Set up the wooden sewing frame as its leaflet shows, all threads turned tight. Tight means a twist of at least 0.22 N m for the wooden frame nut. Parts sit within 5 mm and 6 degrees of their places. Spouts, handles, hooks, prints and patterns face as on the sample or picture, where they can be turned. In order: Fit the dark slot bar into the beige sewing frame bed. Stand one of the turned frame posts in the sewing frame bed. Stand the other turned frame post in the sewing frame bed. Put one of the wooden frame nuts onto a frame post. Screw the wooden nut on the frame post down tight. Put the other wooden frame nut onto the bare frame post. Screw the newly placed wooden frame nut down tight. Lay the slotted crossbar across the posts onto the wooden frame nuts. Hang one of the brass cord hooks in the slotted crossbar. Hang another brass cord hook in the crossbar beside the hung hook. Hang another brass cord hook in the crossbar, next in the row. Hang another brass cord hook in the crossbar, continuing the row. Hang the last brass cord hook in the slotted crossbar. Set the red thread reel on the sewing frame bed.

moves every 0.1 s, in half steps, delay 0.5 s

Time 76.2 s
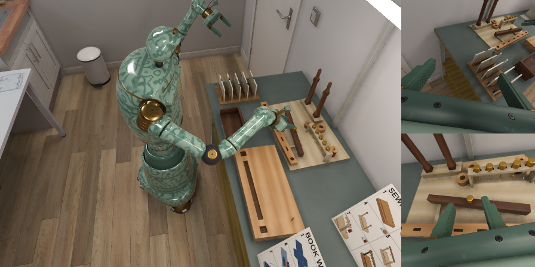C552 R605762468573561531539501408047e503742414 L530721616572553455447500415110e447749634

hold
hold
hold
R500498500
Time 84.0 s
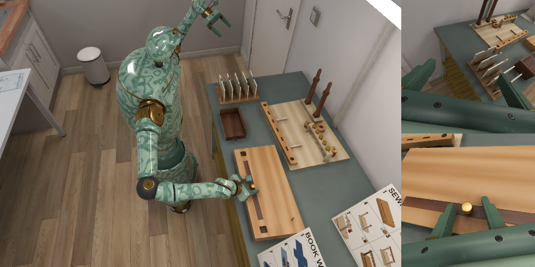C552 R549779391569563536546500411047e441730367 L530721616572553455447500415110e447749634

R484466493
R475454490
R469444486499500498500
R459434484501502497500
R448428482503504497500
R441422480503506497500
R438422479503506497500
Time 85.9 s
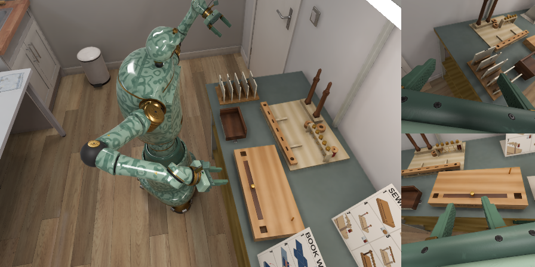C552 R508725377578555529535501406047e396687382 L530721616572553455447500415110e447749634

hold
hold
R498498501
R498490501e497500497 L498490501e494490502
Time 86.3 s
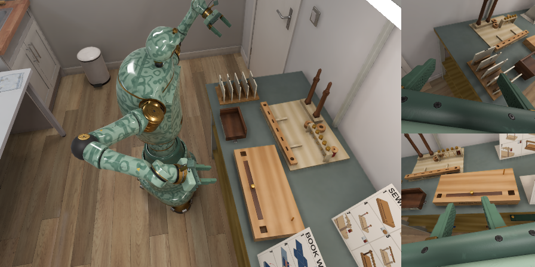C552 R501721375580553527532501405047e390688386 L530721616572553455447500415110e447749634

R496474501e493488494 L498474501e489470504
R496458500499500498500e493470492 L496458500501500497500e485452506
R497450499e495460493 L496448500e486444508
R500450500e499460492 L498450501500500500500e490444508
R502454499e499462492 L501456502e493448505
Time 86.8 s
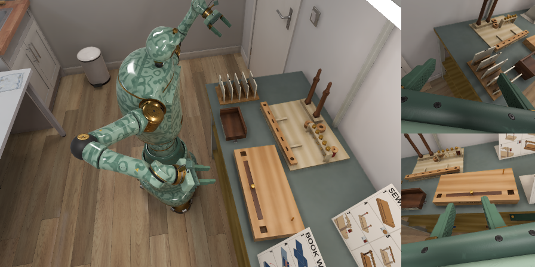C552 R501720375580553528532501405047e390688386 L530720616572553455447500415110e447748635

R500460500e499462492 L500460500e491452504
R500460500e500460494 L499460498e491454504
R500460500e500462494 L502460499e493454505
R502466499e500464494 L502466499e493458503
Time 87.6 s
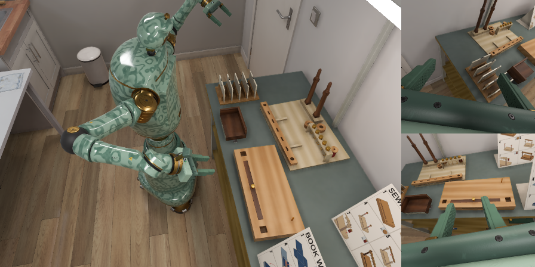C552 R501701374580553528532500405047e388672383 L529701616572553455447500415110e442726637

hold
R498498501
B500500499
B502499494
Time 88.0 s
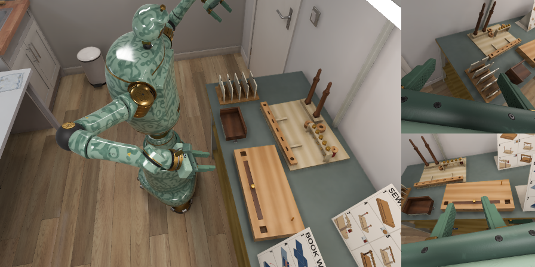C552 R501698374580553528532501405047e388667382 L529698616572553455447500415110e441722637

L500498500501500502500 B504498485
B507496476
L501500497 B509495467
L501500497 B511493459
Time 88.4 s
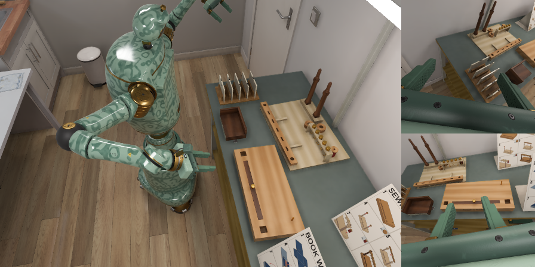C552 R501698374580553528532501405047e388668382 L530698616572553455447500415110e441722637

B514492451
B516491443
B517490437
B518488432
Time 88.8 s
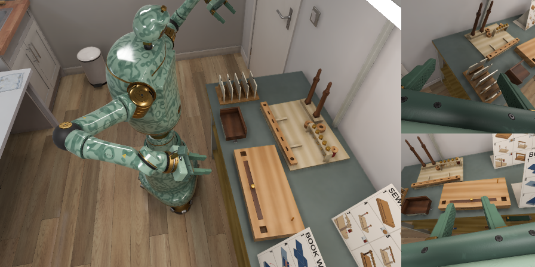C552 R496698369581553523527501404047e382668383 L537698608569553451442500419110e453721634

B520488428
B521487424
B521487422
B521487421
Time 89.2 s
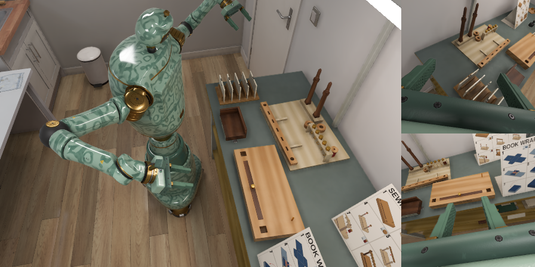C552 R479698354584553510511501401047e368668387 L558698584560553441430500429110e480721622

B522486421
B522486421
B521487423
B520488427
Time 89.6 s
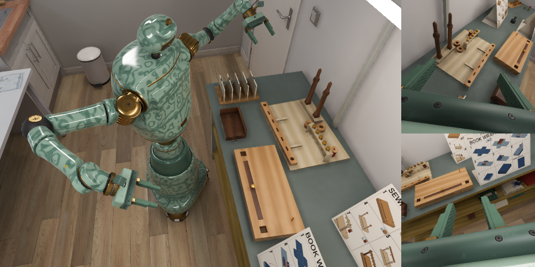C552 R447698337584553488485501401047e350668395 L583698539543554427414500449110e514721598

B519489431
B517489436
B515490442
B514492449
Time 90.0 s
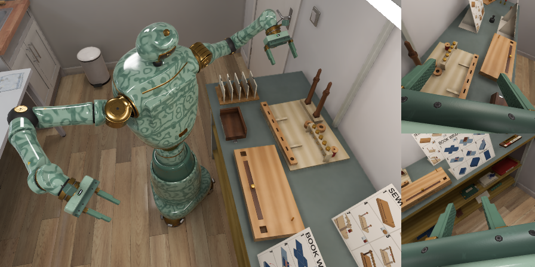C552 R418698329579553471465501406047e334668409 L593698497526554420405500469110e542721566

B512493457
B510494465
B508496473
B505498482
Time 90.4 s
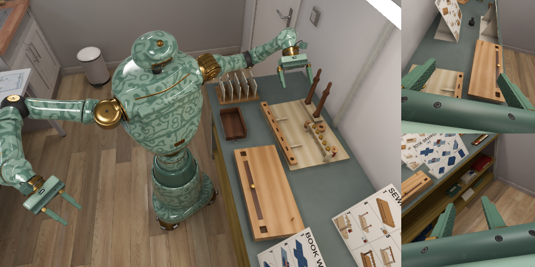C552 R389698328572553455446501416047e323668423 L595698456509554416401500489110e558721535

B502499492
hold
hold
hold
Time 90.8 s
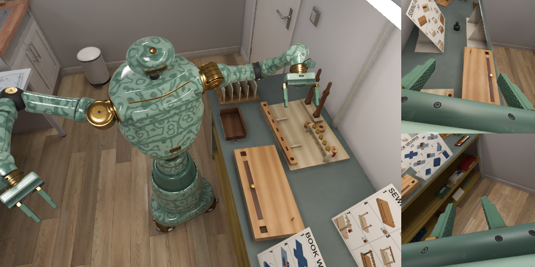C552 R371698330565553446436501423047e319668431 L592698431499554416400500502110e565721516

hold
L505492509500494500500
L514490520500486500460
L525504537503480501460
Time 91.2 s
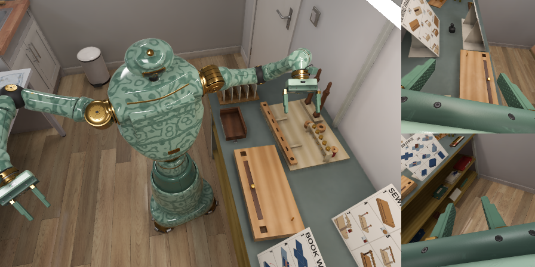C552 R368698331564553445434501425047e318668432 L591698427497553416400500504110e565721514

L536524555503472501460
L545540566502468499486
L550552573503466501500
L551556577503466501500
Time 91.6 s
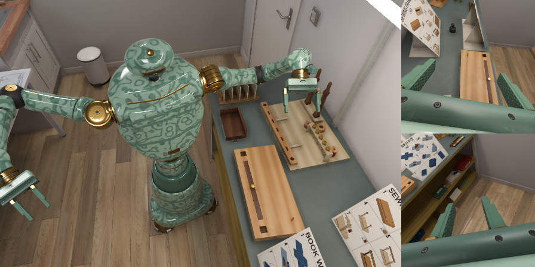C552 R368698331564553445434501425047e318668432 L592697428500553415400500500110e565721515

L549556577503466501500
L549556577503466501500
L549556577503466501500
L549556577503466501500
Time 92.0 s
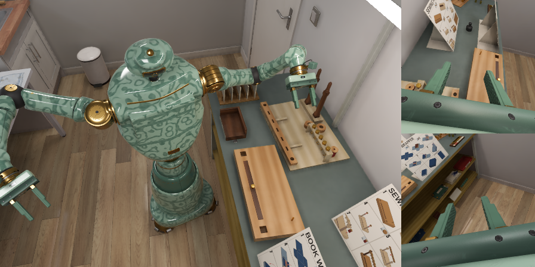C552 R368698331564553445434501425047e318668432 L601703441518555418402500479060e557729520

L549556577503466501500
L549556577503466501500e468526500
L550556579503466501500e473526496
L550556579503466501500e476522494
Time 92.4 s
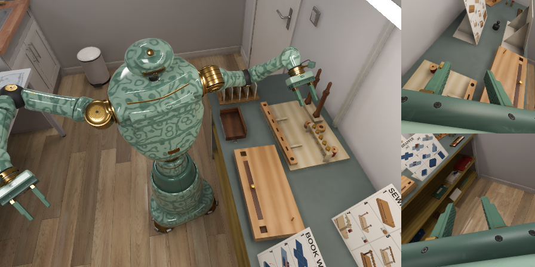C552 R368698331564553445434501425047e318668432 L613717460540556427412499452060e546736525

L548556580503464501500e482520492
L547556578501464502500e487518490
L548556574501466502500e494518485
L550554562503468501500e501510487
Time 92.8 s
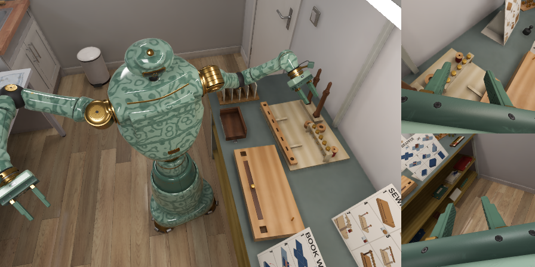C552 R368698331564553445434501425047e318668432 L623728475554557439425500433060e538742526

L549550550501472502500e505500496
L539538528501480502500e508490505
L527524509503488501500e507488508
L515510501e506492504
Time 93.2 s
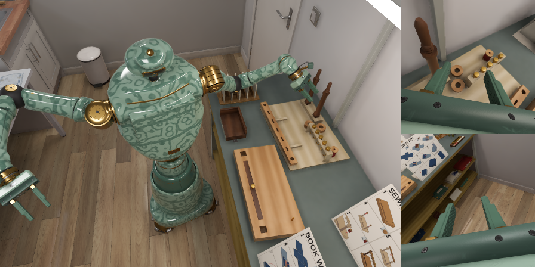C552 R368698331564553445434501425047e318668432 L634741493568559456446499416060e535746524

Le503498501
hold
hold
L511508496
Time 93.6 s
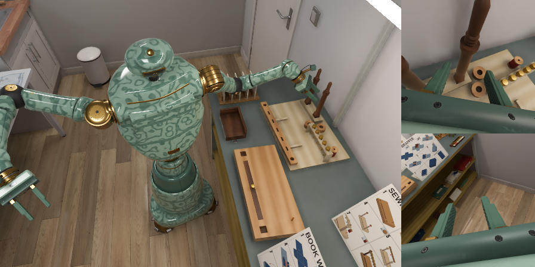C552 R368698331564553445434501425047e318667432 L644751502574561470462500408060e536745524

L522520491
L530526488
L532528488
L528524489
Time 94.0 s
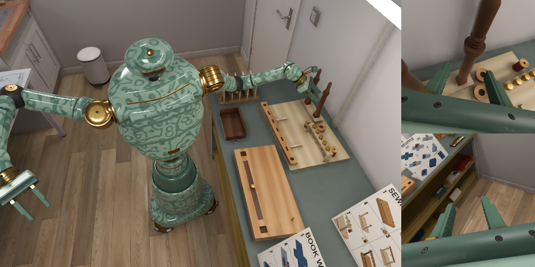C552 R368698331564553445434501425047e318668432 L644752502574560470462500407060e537744524

L521516492
L511506496
hold
hold
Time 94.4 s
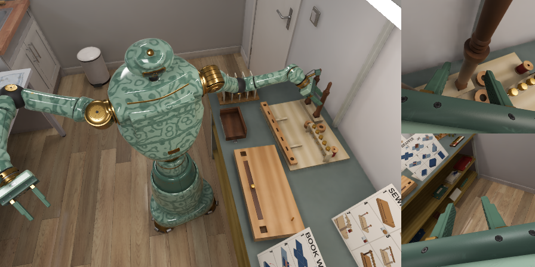C552 R368698331564553445434501425047e318668432 L651758499574560470462500407060e541745521

L498500501500500500460
L500500500500500500460
L501500502500500500463
hold
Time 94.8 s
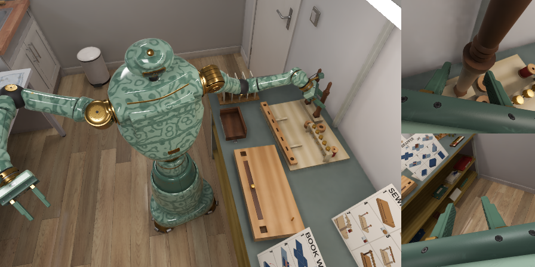C552 R368698331564553445434501425047e318668432 L653759498574560470462500407060e543745519

hold
L500500500
hold
hold
L500484500
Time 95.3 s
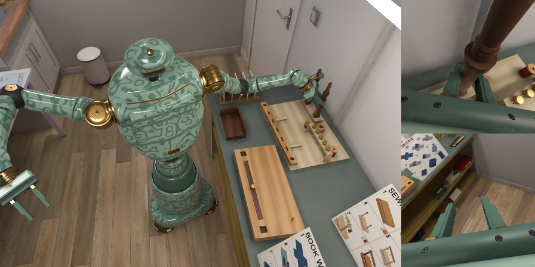C552 R368698331564553445434501425047e318668432 L653759499574560470462500407024e543745519

L500468500
L499454498
L498446494500504500500
L494436479500512500500
L490428457500518500500
L484432431500522500500
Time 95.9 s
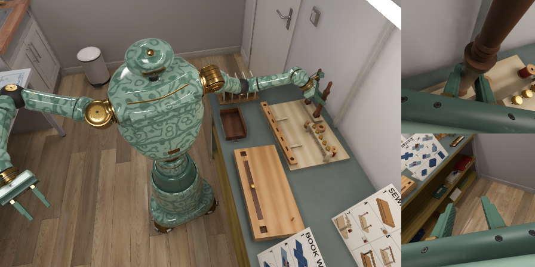C552 R368698331564553445434501425047e318668432 L653756499574561470462500407024e544743520

L479442412500524500500e524480495
L475454402500526500500e525486488
L476462398500526500500
L476466398500526500500
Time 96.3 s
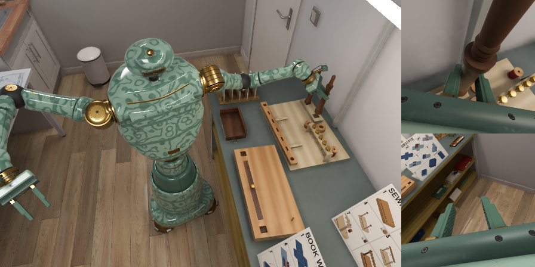C552 R368698331564553445434501425047e318668432 L652743494571561464455500411024e547737523

L474466399497526499500
L474466399497524499500
L473466397500524500500
L473466397500526500500
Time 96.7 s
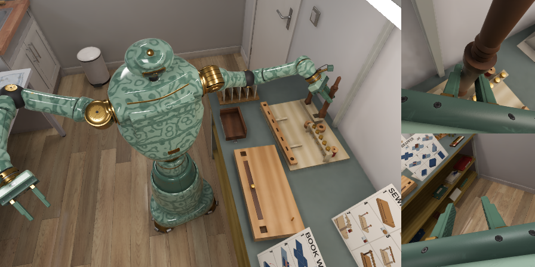C552 R368698331564553445434501425047e318668432 L646731470562561451437500422024e553733522

L471468398498526501500
L465474400498526501500
L457480401499526498500
L450490404499526498500
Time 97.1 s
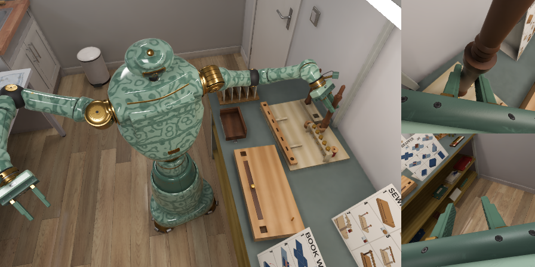C552 R368698331564553445434501425047e318668432 L640724447551561440424500435024e560727517

L442498407498526501500
L437504411498526501500
L433510415498526501500e516488475
L427516417498526501500
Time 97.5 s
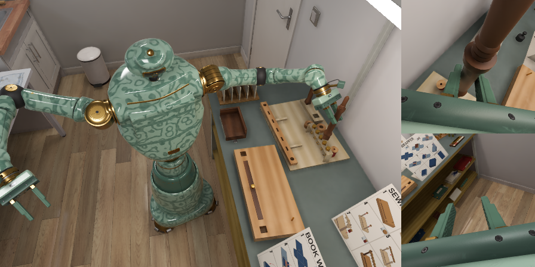C552 R368698331564553445434501425047e318668432 L633720427540561432414500449024e567720511

L426520419497526499500
L425522422498526501500
L425520422498526501500e519476465
L425520424498524501500e516492457
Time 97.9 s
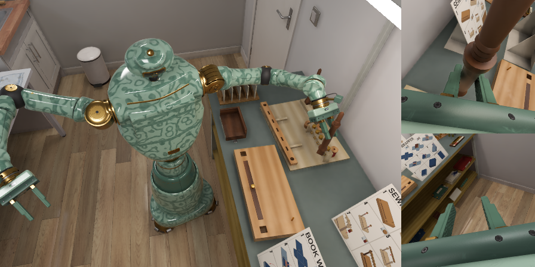C552 R368698331564553445434501425047e318668432 L619721407526561425406500467024e572716506

L425522424498524501500e510520443
L425522422498526501500e504542432
L424522420498526501500e499546421
L422522421500526500500e494548419
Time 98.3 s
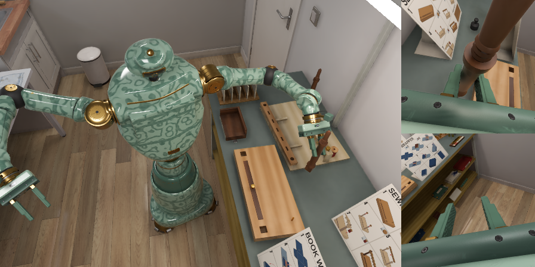C552 R368698331564553445434501425047e318667432 L600727388509561421401499488024e576711500

L423520423499524498500
L423520423497524499500
L424522424498526501500
L424526426500526500500
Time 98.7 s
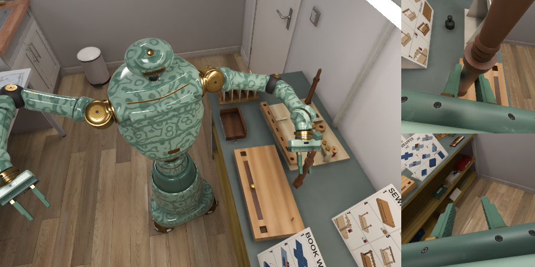C552 R368698331564553445434501425047e318667432 L586731373496561421400499505024e577718485

L426526426500524500500
L432530434498522501500
L442532445498520501500
L462532463500514500500
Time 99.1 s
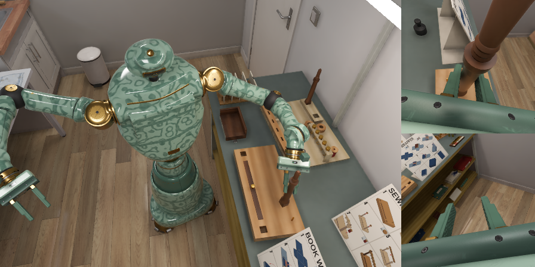C552 R368698331564553445434501425047e318668432 L569737356481560423403499524024e574725467

L482528481500508500500
L493516494
hold
hold
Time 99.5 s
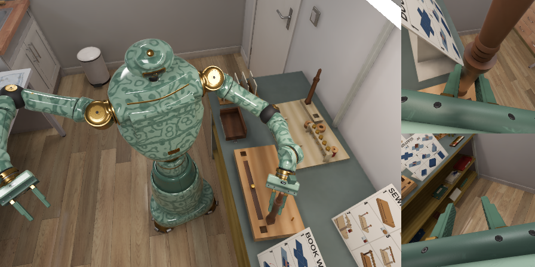C552 R368698331564553445434501425047e318668432 L554743341467560427409499541024e568729451

hold
hold
L499502503
L500506504
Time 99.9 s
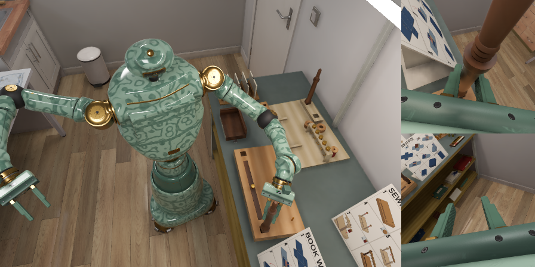C552 R368698331564553445434501425047e318668432 L551747339465560428410499544024e566730448

L500508504500498500500
L498508505
L499510503
L500512500
L500512500
L498512501
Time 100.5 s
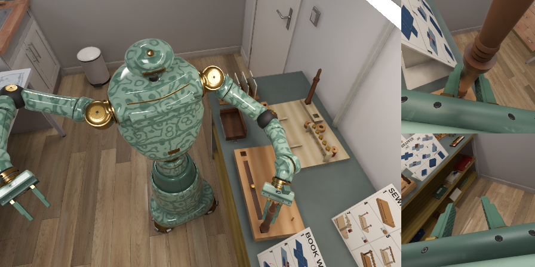C552 R368698331564553445434501425047e318668432 L551749339465560428410499543024e566731449

hold
hold
hold
L500520500
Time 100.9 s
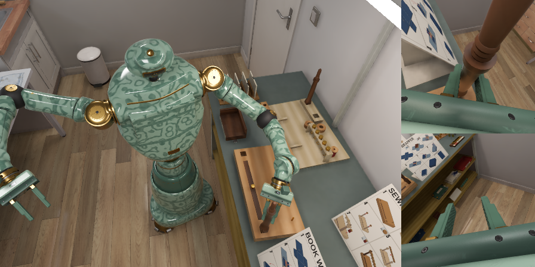C552 R368698331564553445434501425047e318668432 L551751339465560428410499543024e566732450

L500530500
L500538500
L499546498
L499554498
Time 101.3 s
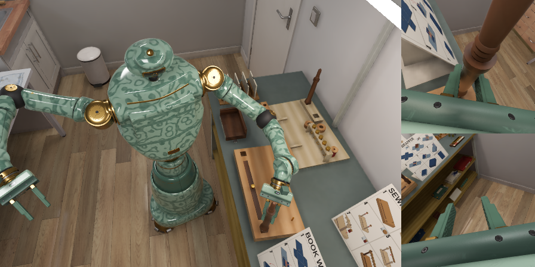C552 R368698331564553445434501425047e318668432 L551751339465560428410500543024e565732450

L499556498
L499552498
L499548498
L499542498
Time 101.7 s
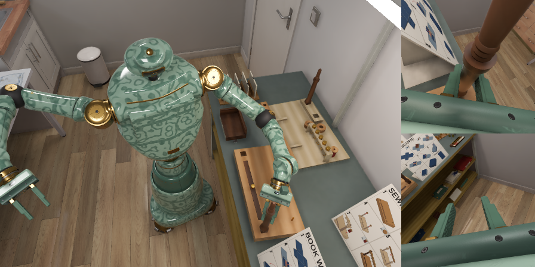C552 R367698331564553445434501425047e318668432 L551754340465559427410500543024e565734450

L499536498
L499526498
L499516498e492506497
L499508498
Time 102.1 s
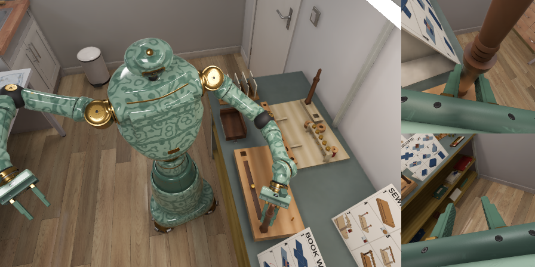C552 R367698331564553445434501425047e318668432 L551758340465559427410500543024e564735451

L499500498
L500498500
hold
hold
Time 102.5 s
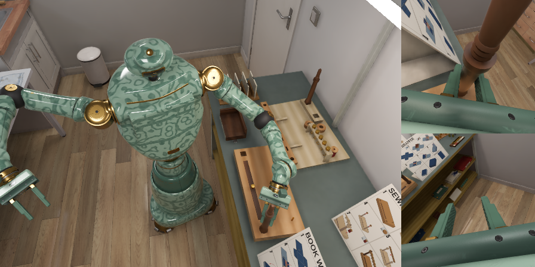C552 R368698331564553445434501425047e318668432 L551758339465559427410500543024e563736451

hold
L500498500500500500535
hold
hold
L499500503
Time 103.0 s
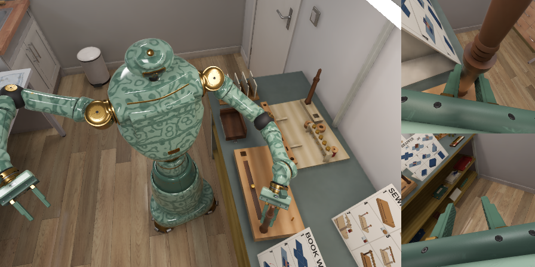C552 R368698331564553445434501425047e318668432 L551758339465560428410499543024e563736450

hold
hold
hold
L507488512
L513476529
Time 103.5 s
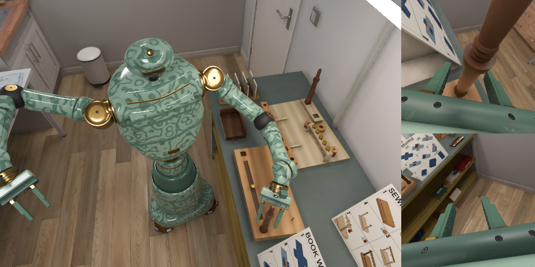C552 R368698331564553445434501425047e318667432 L551758339465560428410499543059e563735450

L518468540
L521466548501498502500
L528468560501494502500
L534478572500488500500
L540486585500484500500
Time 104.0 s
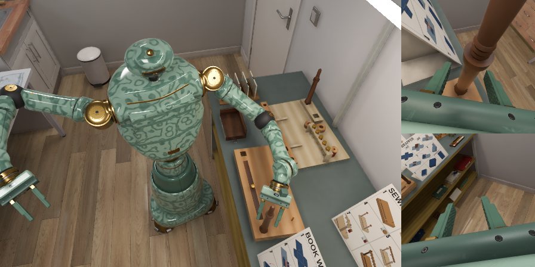C552 R368698331564553445434501425047e318667432 L552755342465560428410499543059e565734453

L543492595500482500500
L542496597500480500500
L541498596500480500500e505458607
L538500586500482500500e503446595
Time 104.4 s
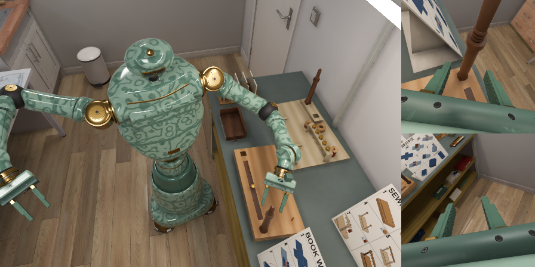C552 R368698331564553445434501425047e318668432 L559749355469560426407499538059e571731467

L533500575500484500500e501438581
L529500570501486502500e487468572
L533500575501484502500e461524571
L540502585500480500500e443550574
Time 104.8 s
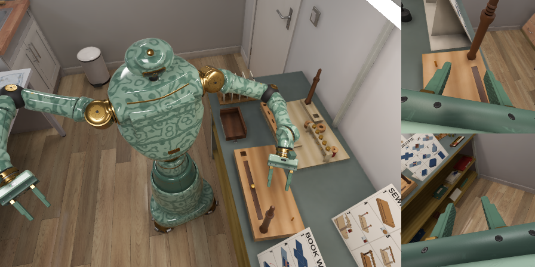C552 R368698331564553445434501425047e318668432 L569748379482560422402499522059e574723491

L544502597500478500500e435546575
L547502600502478499500
L548504602502478499500
L546504602502478499500
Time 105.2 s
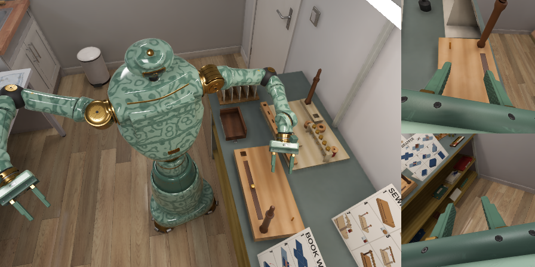C552 R368698331564553445434501425047e318668432 L575747393490560421401499512059e570719508

L546502602500478500500
L545502600500478500500
L545504600502478499500
L546504602502478499500
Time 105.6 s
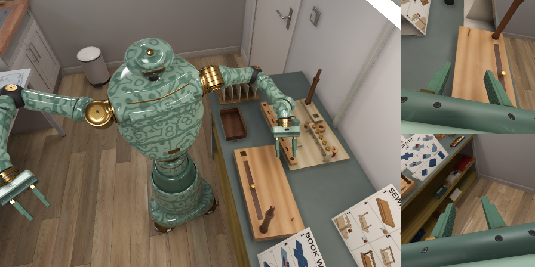C552 R368698331564553445434501425047e318668432 L585748414503560420400499496059e555727523

L547504604500478500500
L544502603500478500500
L544502603500478500500
L544504603501478502500
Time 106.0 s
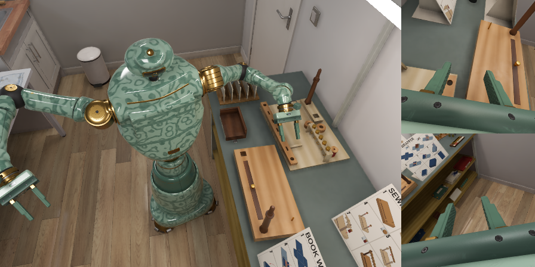C552 R368698331564553445434501425047e318668432 L595748438517560422402500478059e542729534

L544504603500478500500
L544502603500478500500
L543500601500480500500e482506503
L543502599502480499500e488514496
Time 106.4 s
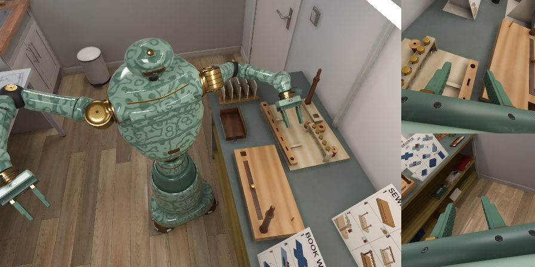C552 R368698331564553445434501425047e318668432 L604748458528560425406500465059e531729540

L543502599502478499500e493508498
L543502601500478500500
L542502602500478500500
L543502599502478499500
